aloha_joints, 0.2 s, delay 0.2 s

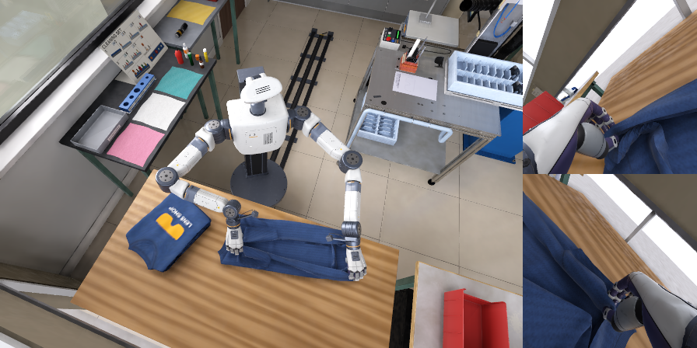R joints 94 48 -100 108 48 -68 78, 614 -202 39, 10 -2 -99, 99 -12 10, 2, tips 16 41 122, 21 58 125, 4 59 124, -13 56 122, -28 58 109. L joints 85 33 -96 54 57 -25 34, 838 282 35, 40 3 -91, -91 15 -39, 8, tips 16 -36 124, 21 -60 125, 4 -60 125, -13 -60 122, -27 -61 109. Torso joints 553. Base. Camera 930 -147 1333, -47 9 -88, 19 98 -1
[1.481, 0.585, -1.670, 0.934, 0.999, -0.438, 0.595, 0.09, 0.016, -0.036, 0.124, 0.021, -0.060, 0.125, 0.004, -0.060, 0.125, -0.013, -0.060, 0.122, -0.027, -0.061, 0.109, 1.639, 0.840, -1.752, 1.884, 0.836, -1.194, 1.358, 0.02, 0.016, 0.041, 0.122, 0.021, 0.058, 0.125, 0.004, 0.059, 0.124, -0.013, 0.056, 0.122, -0.028, 0.058, 0.109, 0.553, 0.000, 0.000, 0.000]

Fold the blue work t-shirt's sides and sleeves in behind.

[1.491, 0.586, -1.673, 0.939, 1.018, -0.453, 0.577, 0.27, 0.015, -0.025, 0.124, 0.021, -0.068, 0.125, 0.004, -0.068, 0.125, -0.013, -0.068, 0.122, -0.027, -0.071, 0.109, 1.644, 0.845, -1.748, 1.903, 0.839, -1.207, 1.363, 0.28, 0.015, 0.025, 0.124, 0.021, 0.068, 0.125, 0.004, 0.067, 0.125, -0.013, 0.068, 0.122, -0.028, 0.070, 0.109, 0.553, 0.000, 0.000, 0.000]
